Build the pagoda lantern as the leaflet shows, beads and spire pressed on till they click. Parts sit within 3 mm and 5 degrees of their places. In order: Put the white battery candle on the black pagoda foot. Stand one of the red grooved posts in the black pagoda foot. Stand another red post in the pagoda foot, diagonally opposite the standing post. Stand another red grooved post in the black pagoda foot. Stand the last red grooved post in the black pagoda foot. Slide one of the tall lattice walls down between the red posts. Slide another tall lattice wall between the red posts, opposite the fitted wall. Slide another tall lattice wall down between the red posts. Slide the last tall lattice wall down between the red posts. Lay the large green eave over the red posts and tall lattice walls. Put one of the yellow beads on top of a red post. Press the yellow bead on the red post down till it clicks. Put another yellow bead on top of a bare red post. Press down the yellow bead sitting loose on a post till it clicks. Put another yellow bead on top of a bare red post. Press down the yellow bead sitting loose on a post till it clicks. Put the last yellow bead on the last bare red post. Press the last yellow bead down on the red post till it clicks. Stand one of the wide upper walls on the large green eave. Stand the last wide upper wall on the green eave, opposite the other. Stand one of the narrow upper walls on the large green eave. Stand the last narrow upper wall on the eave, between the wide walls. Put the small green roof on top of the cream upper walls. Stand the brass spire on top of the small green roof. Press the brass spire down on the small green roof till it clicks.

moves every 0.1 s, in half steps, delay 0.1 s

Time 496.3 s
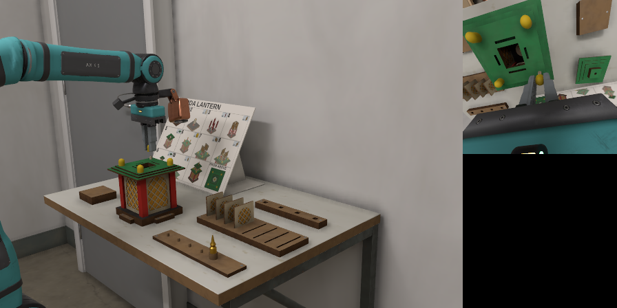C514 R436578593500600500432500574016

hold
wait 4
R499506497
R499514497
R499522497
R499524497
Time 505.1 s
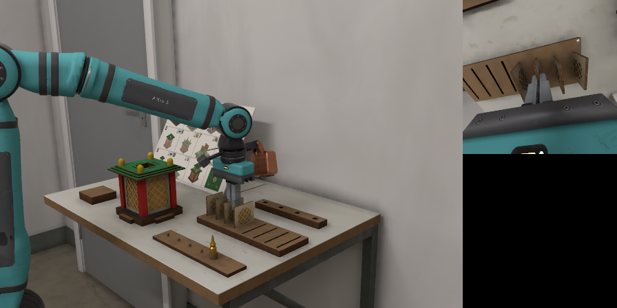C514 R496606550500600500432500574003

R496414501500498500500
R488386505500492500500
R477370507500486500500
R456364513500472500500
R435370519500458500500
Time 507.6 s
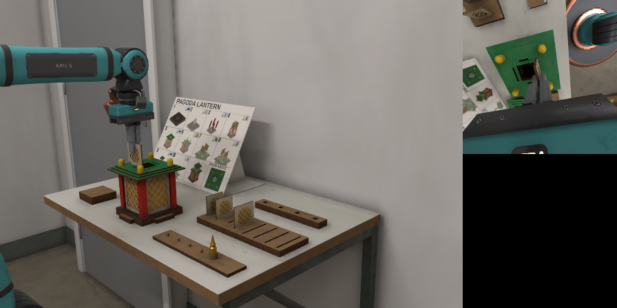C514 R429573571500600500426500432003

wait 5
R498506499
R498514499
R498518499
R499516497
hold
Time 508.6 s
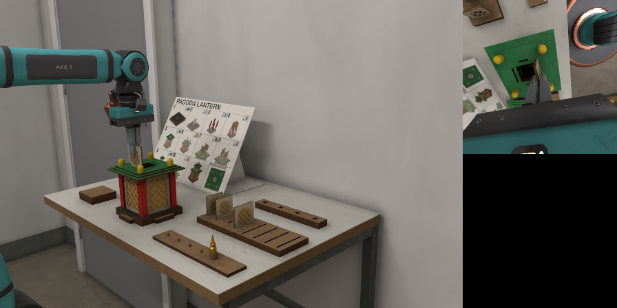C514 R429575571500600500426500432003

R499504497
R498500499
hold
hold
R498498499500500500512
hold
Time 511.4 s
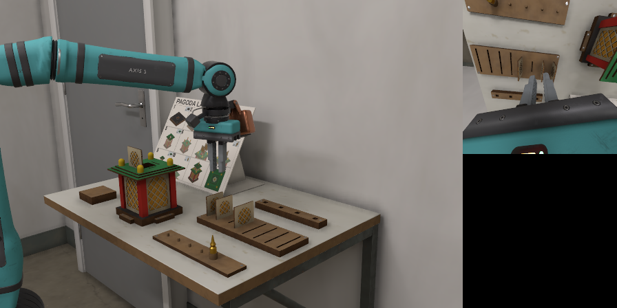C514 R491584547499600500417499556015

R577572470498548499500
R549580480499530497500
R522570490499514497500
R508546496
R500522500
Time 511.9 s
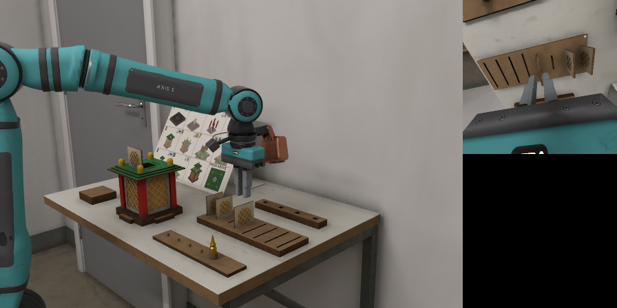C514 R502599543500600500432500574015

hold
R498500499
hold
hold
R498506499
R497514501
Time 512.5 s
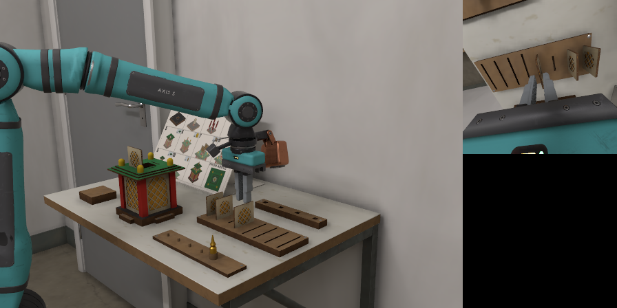C514 R502600543500600500432500574015

R497530501
R497540501
R498538499
R498528499
R498514499
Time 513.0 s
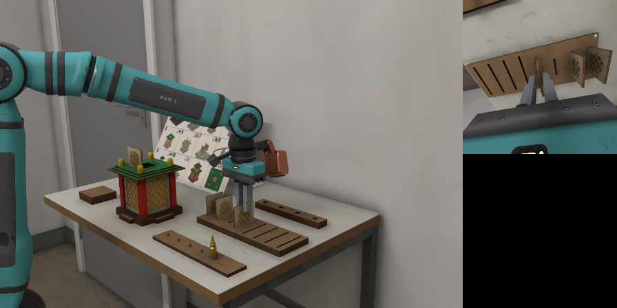C514 R502607543500600500432500574015

hold
hold
R498498499500500500485
hold
hold
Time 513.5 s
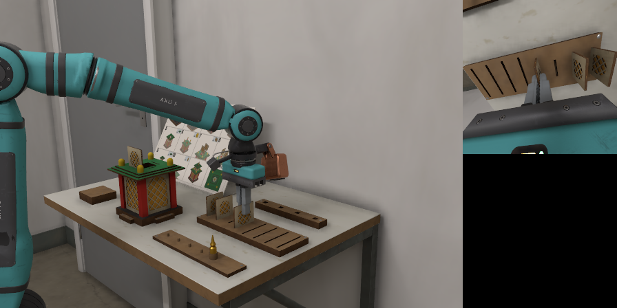C514 R502608543500600500432500574003

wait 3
R498484499
R498468499
R497436501500502500500
R492410504500504500500
R482382511500512500500
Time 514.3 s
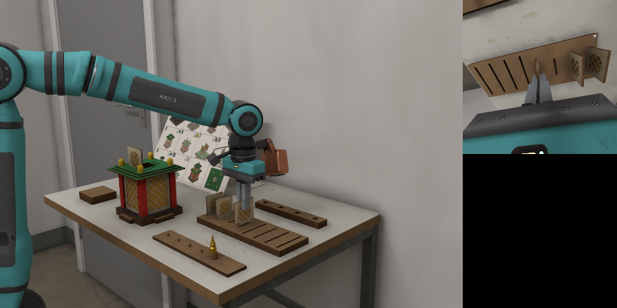C514 R502602543500600500433500574003

R466370520500524500500
R442374536500542500500
R421390548500556500500
R405416560500568500500
R395438565500574500500
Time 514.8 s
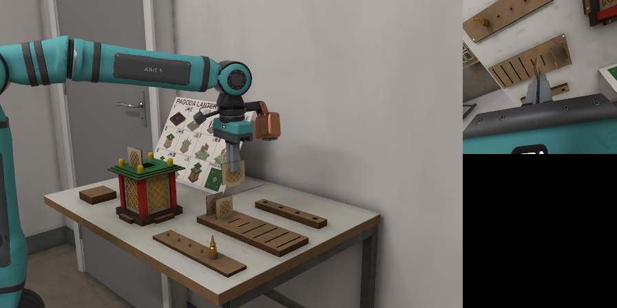C514 R494579548500600500450500586003

R390454567500578500500
R389460569502580501500
R389460569502582501500
R389460569502582501500
R389460569499580502500
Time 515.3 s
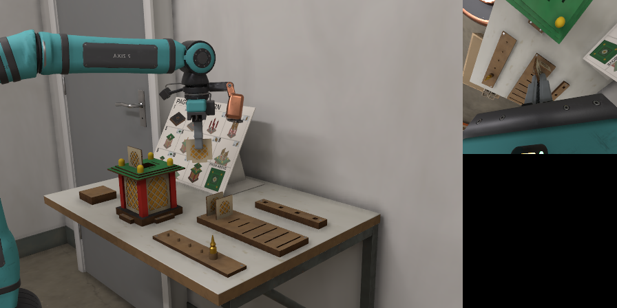C514 R469567564500600500511500599003

R390462567499580502500
R395464565501576503500
R402470561502570501500
R421490550502556501500
R441518538502542501500
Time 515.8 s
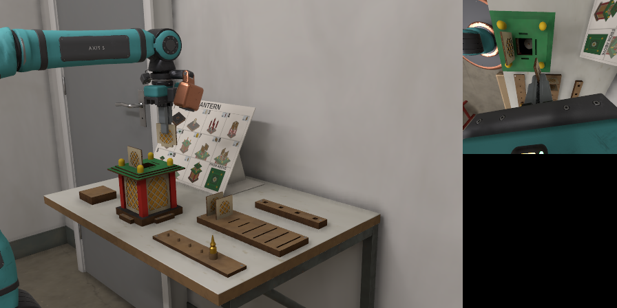C514 R449561577500600500559500581003

R463550522502526501500
R480568510500514500500
R491562503500506500500
R498544499
hold
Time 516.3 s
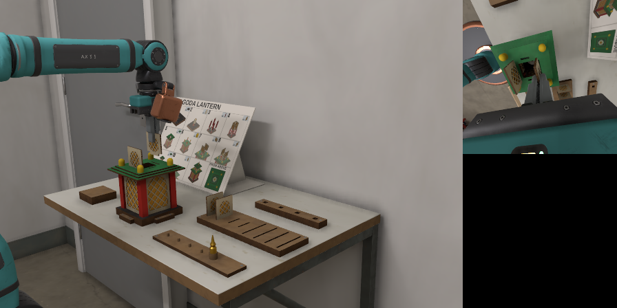C514 R441571582500600500574500567003

R499506497
R498500499
hold
hold
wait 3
R499506497
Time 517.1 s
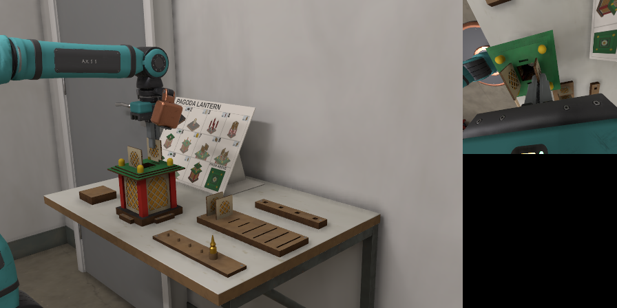C514 R441573582500600500574500567003

R499514497
R499518497
R498518499
hold
hold
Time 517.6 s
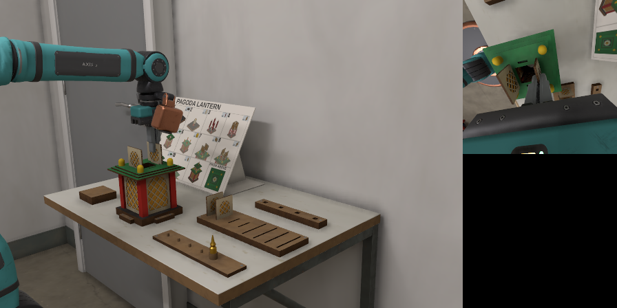C514 R441576582500600500574500567003

hold
R499498497500500500512
hold
hold
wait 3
R500484500
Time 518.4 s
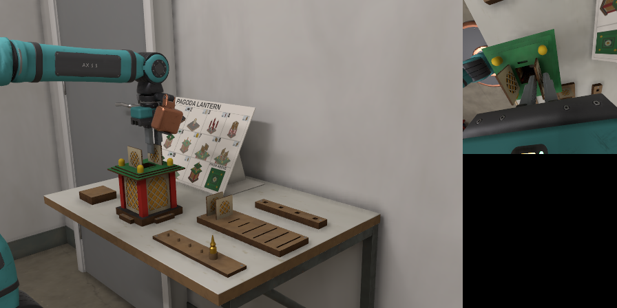C514 R441576582500600500574500567015

R500468500
R501444498500498500500
R504430495500494500500
R516438490500480500500
R530462485500466500500
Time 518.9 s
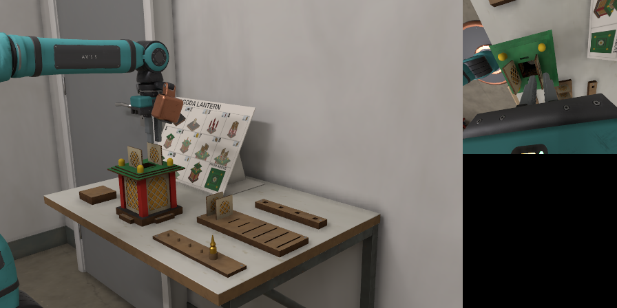C514 R442567582500600500573500569015

R549494478500446500500
R562516472500432500500
R571526468500424500500
R574532467500420500500
R574532467500418500500
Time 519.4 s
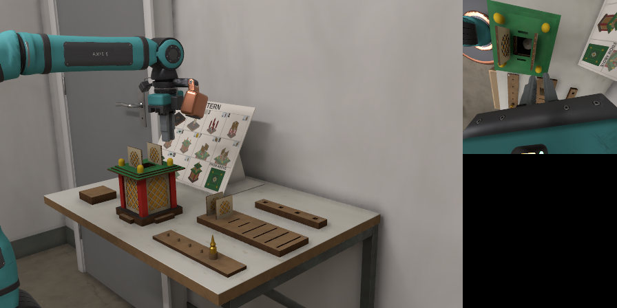C514 R455568576499600500531500595015

R572532465501418498500
R572532465501418498500
R574532465501418498500
R574534465500418500500
R574542467500420500500
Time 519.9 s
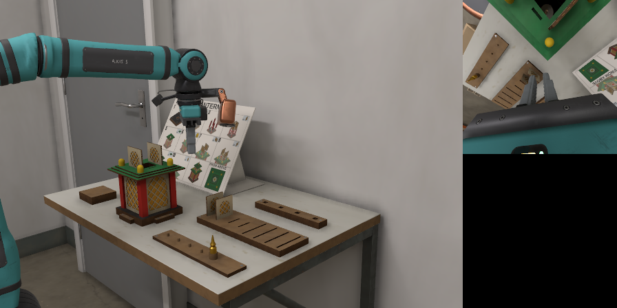C514 R470575570500600500477500597015

R567562469501426498500
R557586474501436498500
R540598481501454498500
R523598488500474500500
R508574494500488500500
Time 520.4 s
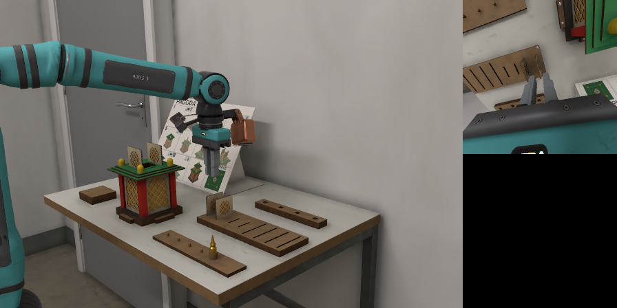C514 R482591564500600500435500576015

R501548496
R499522497
hold
hold
hold
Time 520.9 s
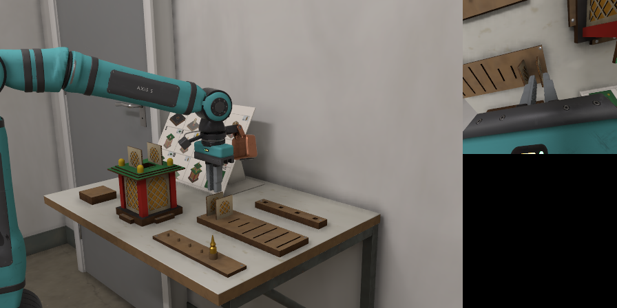C514 R483600564499600500432500574015

R498506499
R498516499
R498530499
R498540499
R498538499
R498530499
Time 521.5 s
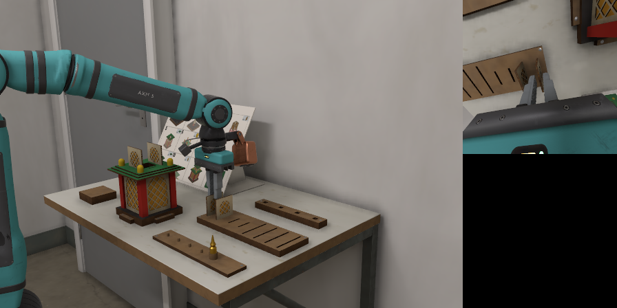C514 R483606564499600500432500574015

hold
hold
hold
R498498499501500498485
hold
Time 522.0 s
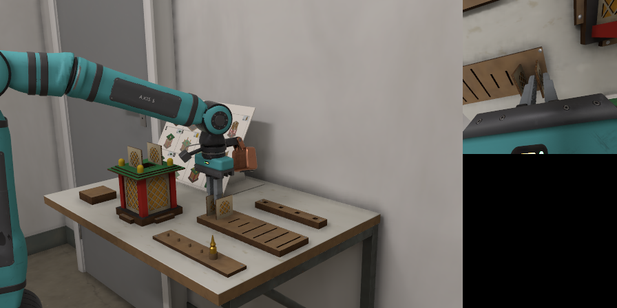C514 R483608564500600500432500574009

hold
hold
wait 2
R498486499
R498470499
R496442499
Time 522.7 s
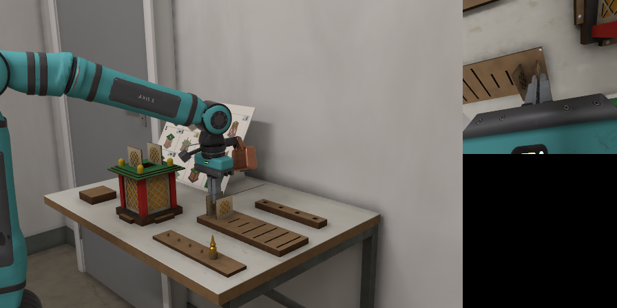C514 R483607564500600500432500574003

R494418500
R485394501
R472376503
R449372507
R430376509
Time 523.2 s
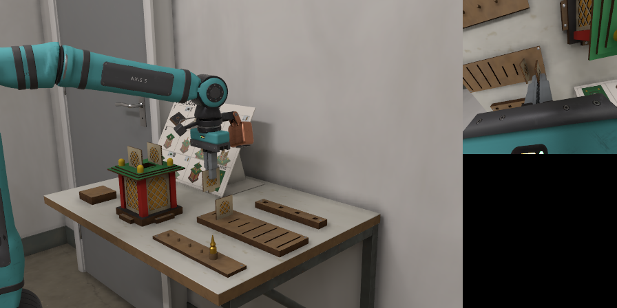C514 R479585564500600500432500574003

R412392513
R396402515
R385416517
R381424518
R385434517
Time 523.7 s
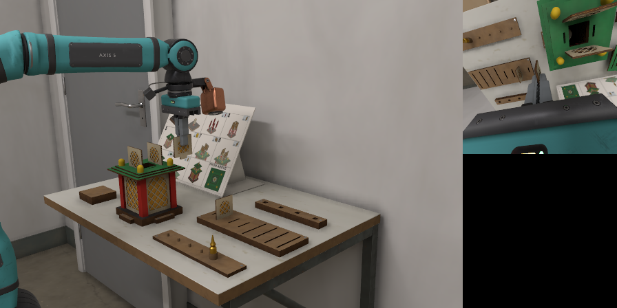C514 R460566567501600500432501574003

R396444515
R418462511499502502500
R443482509
R467500504
R484510503
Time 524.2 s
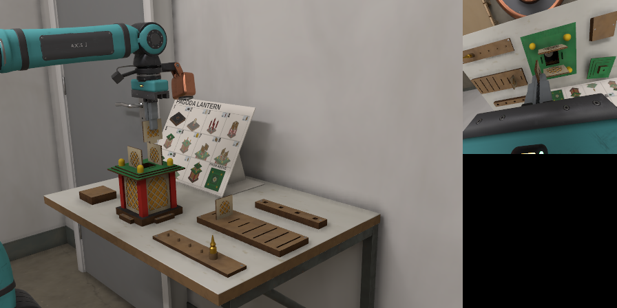C514 R441558570500600499433501574003

R494508500
hold
hold
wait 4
R498510499
R498520499
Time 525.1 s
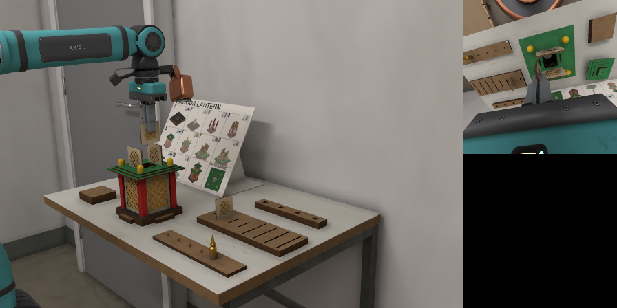C514 R441559570500600500433500574003

R498526499
R498522499
hold
hold
R499500497
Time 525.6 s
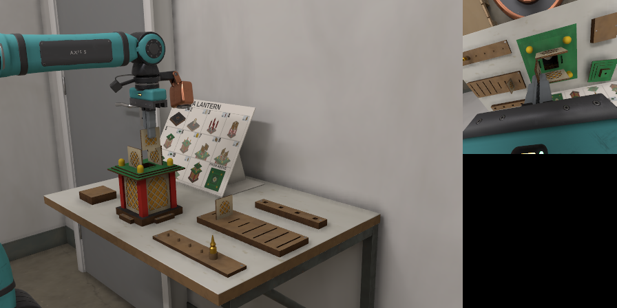C514 R441563571500600499433500574003

hold
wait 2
R498508499
R498522499
R498542499
R498554499
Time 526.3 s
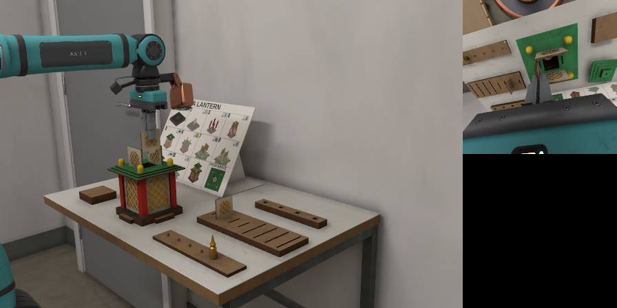C514 R441566571500600499433500574003

R498550499
R499540497
R499526497
R499518497
R498510499
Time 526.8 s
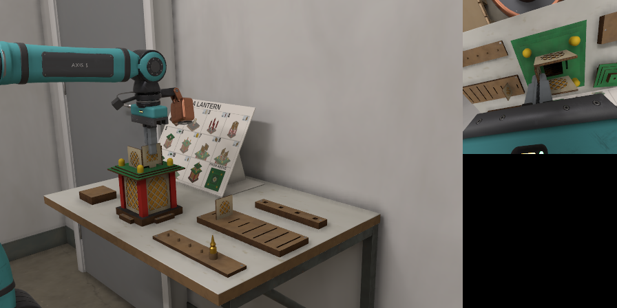C514 R441575570500600499433500574003

hold
hold
hold
R498498499500500500512
hold
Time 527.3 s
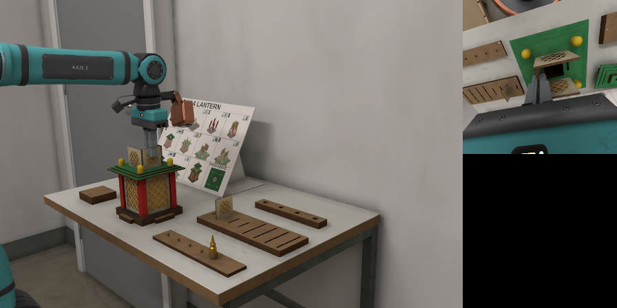C514 R441576571500600500433500574011

hold
hold
hold
hold
R499484497
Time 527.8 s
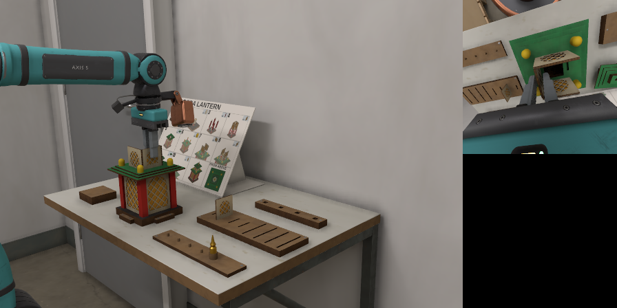C514 R441576571500600499433500574015

R499468497
R501444498
R507432498
R523444493
R542470486
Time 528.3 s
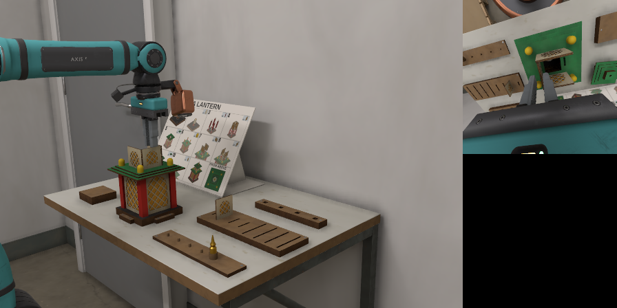C514 R442566570500600500433500574015

R572508479
R595536472
R614554466
R622562462
R626564461
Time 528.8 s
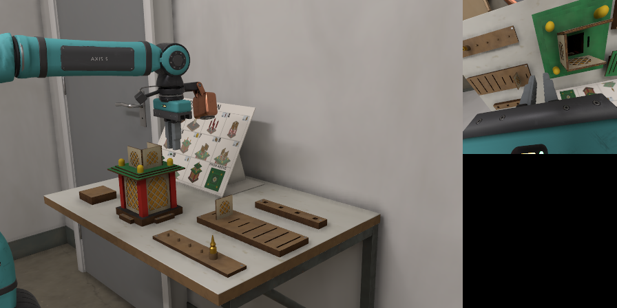C514 R459572565499600500433500574015

R626568461
R619574463
R607584468501498498500
R579590477
R549590484
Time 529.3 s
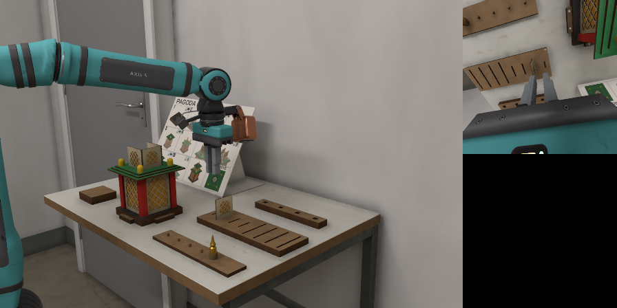C514 R486590557499600500432499574015

R521570492
R508544496
R500520500
hold
hold
